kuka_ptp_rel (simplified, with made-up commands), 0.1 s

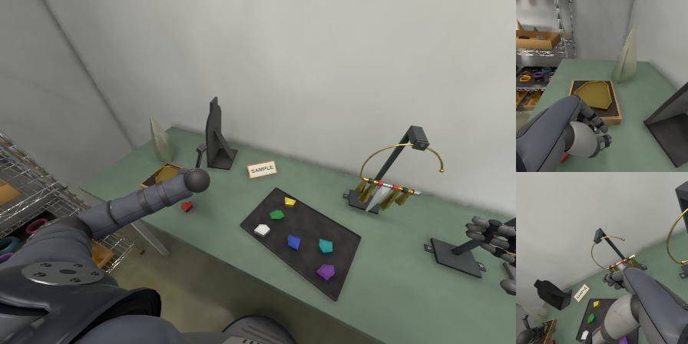R joints -33 45 65 142 -72 64 -115, 334 -279 356, 20 94 -28, 95 -26 -16, 96, tips 15 -12 123, 21 106 124, 4 106 125, -13 107 122, -28 104 102. L joints 23 58 -38 116 7 -99 147, 522 422 106, 64 7 -77, 12 -99 1, 0, tips 15 -38 125, 16 -56 126, 6 -44 74, -10 -41 66, -21 -39 59. Torso joints 834. Base. Camera 128 26 619, 68 22 -70, 31 -95 0

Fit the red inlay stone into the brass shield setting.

L: PTP_REL {A1 -0.32, A2 0.53, A3 0.11, A4 0.22, A5 0.23, A6 0.87, A7 -0.21}
L: GRIP(2.1)
L: SET_thumb({thumb_x 0.0, thumb_y 6.5, thumb_z 0.0})
L: SET_index({index_x -0.4, index_y -7.3, index_z 0.2})
